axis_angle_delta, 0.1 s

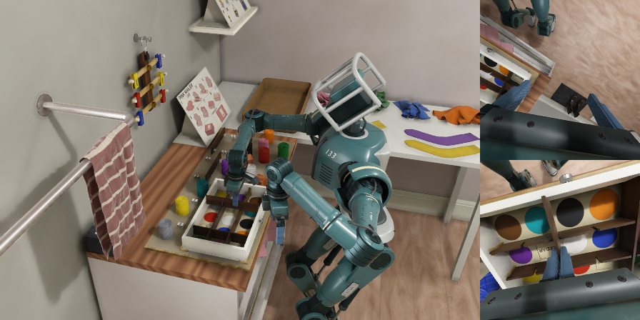R 443 -60 89, 1 0 -100, 35 94 0, 4. L 351 328 290, -1 -1 -100, 0 100 -1, 110. Base. Camera 560 1368 1210, -8 -84 -54, -100 9 0

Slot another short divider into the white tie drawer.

right position: -0.1 0.0 -1.9; rotation: -0.23 0.97 -0.12 0.1; gripper: 0.0
left position: 0.0 0.0 0.0
